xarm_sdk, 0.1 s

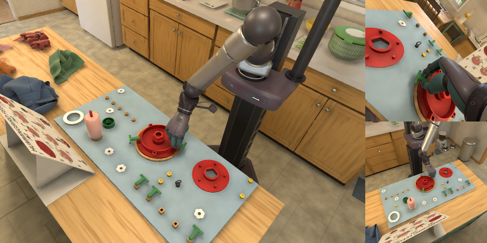R 457 -59 63, -1 0 -100, 97 23 -1, 7, tips 15 35 124, 24 57 125, 7 57 126, -10 43 56, -22 42 51. Base. Camera 987 322 843, -58 -41 -71, -64 76 9
arm.set_servo_cartesian([456.5, -58.9, 63.0, -179.6, 0.1, 103.3])
arm.set_gripper_position(63)
arm.move_thumb(15.4, 34.6, 123.9)
arm.move_index(23.8, 56.6, 125.2)
arm.move_middle(7.1, 56.8, 126.0)
arm.move_ring(-10.3, 43.2, 56.1)
arm.move_little(-21.9, 41.5, 50.8)
base.move(0.0, 0.0, 0.0)

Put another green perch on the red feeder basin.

arm.set_servo_cartesian([457.0, -59.2, 59.5, -179.6, 0.1, 103.3])
arm.set_gripper_position(0)
arm.move_thumb(16.9, 49.7, 118.9)
arm.move_index(22.2, 49.1, 122.4)
arm.move_middle(5.7, 48.5, 121.6)
arm.move_ring(-10.7, 42.7, 55.6)
arm.move_little(-21.5, 41.5, 50.8)
